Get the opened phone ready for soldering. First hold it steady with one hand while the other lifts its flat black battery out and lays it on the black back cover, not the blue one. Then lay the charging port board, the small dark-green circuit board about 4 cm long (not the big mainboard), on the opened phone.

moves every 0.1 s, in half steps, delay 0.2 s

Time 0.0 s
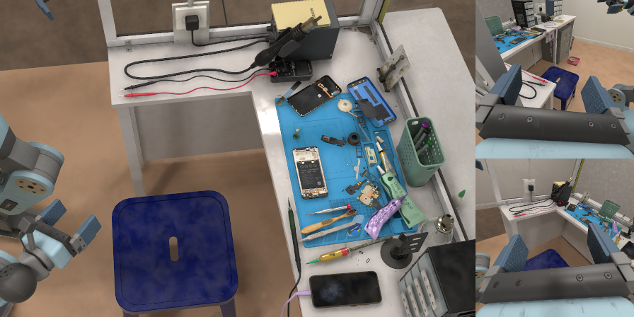C561 R433813389554507584579463452094e314844346 L408826537559507419419515443094e285826546

hold
L498502492504500496500
L495506480511498489500
L501508460523496481500
L516510435532494474500
L541506417534494472500
L565502412533496476500e542538461
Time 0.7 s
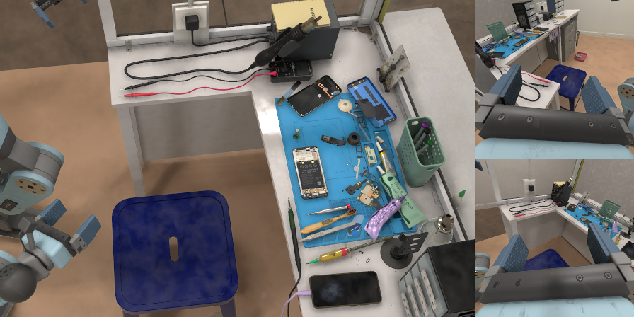C561 R433813390554507584579463452094e314844346 L409827528562511422425536445094e284827538

L581498413529496484500e563546474
L591492418524494493500e579548483
L596488426516494497500e595550482
L600486432512494501500e609550475
L604486435510494505500e618546469
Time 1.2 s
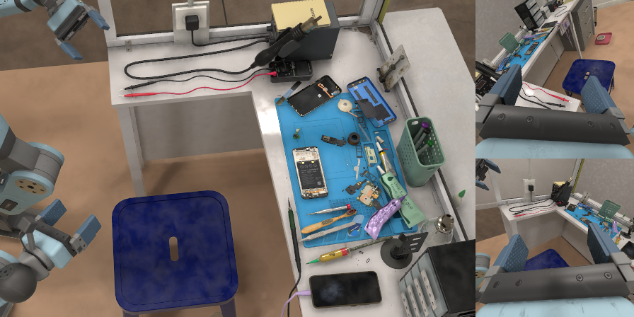C561 R433813390554507584579463452094e314844346 L431826504568520429434559453094e302839530

L606484439506494508500e624538460
L609482443505494510500e627530452
L609482447503492512500
L611482449501492514500
L611480451499490514500
